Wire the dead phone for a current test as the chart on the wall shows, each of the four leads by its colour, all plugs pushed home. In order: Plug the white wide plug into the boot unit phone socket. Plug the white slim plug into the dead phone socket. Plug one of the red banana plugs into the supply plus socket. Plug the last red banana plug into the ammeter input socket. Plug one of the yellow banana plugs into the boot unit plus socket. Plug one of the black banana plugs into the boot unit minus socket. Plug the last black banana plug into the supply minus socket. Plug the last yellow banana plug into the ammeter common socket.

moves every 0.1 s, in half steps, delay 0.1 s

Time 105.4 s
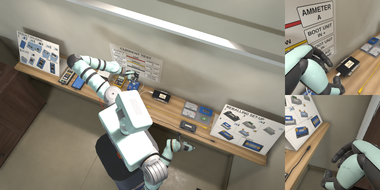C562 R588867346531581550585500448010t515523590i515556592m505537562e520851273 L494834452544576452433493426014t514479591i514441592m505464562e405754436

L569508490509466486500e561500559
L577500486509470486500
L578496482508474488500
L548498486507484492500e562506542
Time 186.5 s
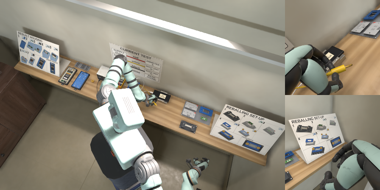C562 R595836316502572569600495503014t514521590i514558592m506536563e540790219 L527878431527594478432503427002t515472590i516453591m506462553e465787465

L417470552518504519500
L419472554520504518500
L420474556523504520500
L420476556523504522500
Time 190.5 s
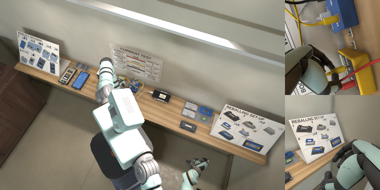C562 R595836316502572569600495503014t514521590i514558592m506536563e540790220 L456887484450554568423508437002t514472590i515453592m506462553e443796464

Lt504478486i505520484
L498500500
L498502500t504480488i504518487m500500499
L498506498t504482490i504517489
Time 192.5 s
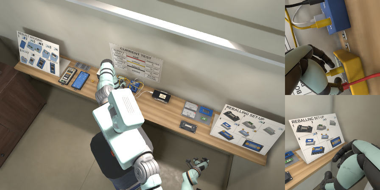C562 R595836316502572569600495503014t514521590i514558592m506536563e540790220 L456890484450554568423508436022t512484598i514437598m506464558e443799463

L504490491t501510500i500492500
L508484482t500504500
L508468468498500502500t500501500i500501500
L503452454497500505500
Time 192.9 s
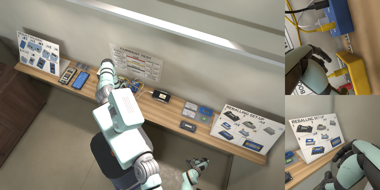C562 R595836316502572569600495503014t514521590i514558592m506536563e540790220 L457888481450554567423508436042t513498598i513423599m506463562e444799463

L491442447494500509500e483468508
L476438446489500515500
L467438448487500517500
L463438450488498519500
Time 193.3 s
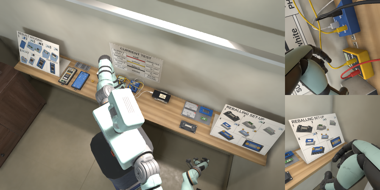C562 R595836316502572569600495503014t514521590i514558592m506536563e540790219 L453874467445554563423495437042t513498598i513424599m506463562e439788465

L466444454487498517500
L471452461489500515500
L485470477494500509500
hold
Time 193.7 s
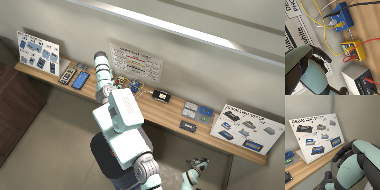C562 R595836316502572569600495503014t514521590i514558592m506536563e540790219 L448864459439554559424482438042t513498598i513424599m506463562e435782465

hold
hold
hold
hold
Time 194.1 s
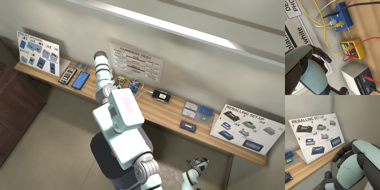C562 R595836316502572569600495503014t514521590i514558592m506536563e540790219 L447864459439553558424482437042t513498598i513424599m506463562e435781465

hold
hold
hold
hold
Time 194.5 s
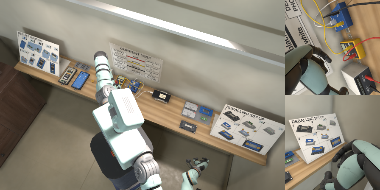C562 R595836316502572569600495503014t514521590i514558592m506536563e540790219 L447864459439553558424482437042t513498598i513424599m506463562e435781465

hold
hold
hold
hold
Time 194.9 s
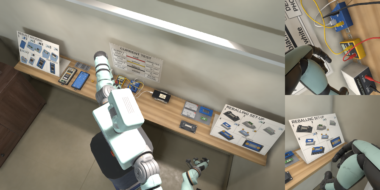C562 R595836316502572569600495503014t514521590i514558592m506536563e540790219 L447864459439553558424482437042t513498598i513424599m506463562e435781465

done
